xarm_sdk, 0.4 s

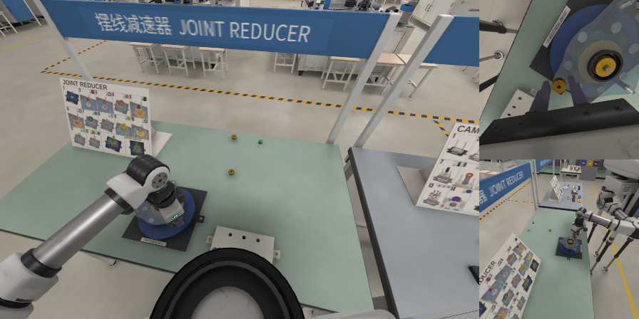R 508 143 883, 0 0 -100, 87 50 0, 35. Base. Head -9 49. Camera 247 -12 1417, 65 -10 -75, -15 -99 0
arm.set_servo_cartesian([508.2, 143.4, 883.0, -179.9, 0.0, 119.7])
arm.set_gripper_position(274)
base.move(0.0, 0.0, 0.0)
head.move(-8.5, 48.7)

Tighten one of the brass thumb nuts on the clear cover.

arm.set_servo_cartesian([508.3, 143.8, 883.6, -180.0, -0.1, 172.5])
base.move(-0.1, 0.0, 0.0)
